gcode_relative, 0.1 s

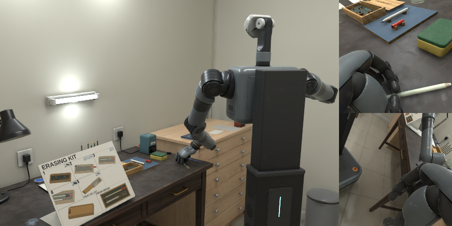R 526 -365 232, 1 1 -100, -32 95 1, 16, tips 17 23 124, 26 69 125, 6 44 75, -13 40 67. L 608 236 0, 41 8 -91, 32 -95 6, 0, tips 17 -36 108, 24 -53 110, 6 -44 70, -13 -40 62. Base. Camera -1340 694 696, 96 -19 -19, -19 -98 0

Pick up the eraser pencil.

T1 G91 G1 X0.0 Y0.0 Z0.0 A0.0 B0.0 C0.0 S16.9
T2 G91 G1 X0.0 Y0.0 Z0.0 A0.0 B0.0 C0.0 S0.5
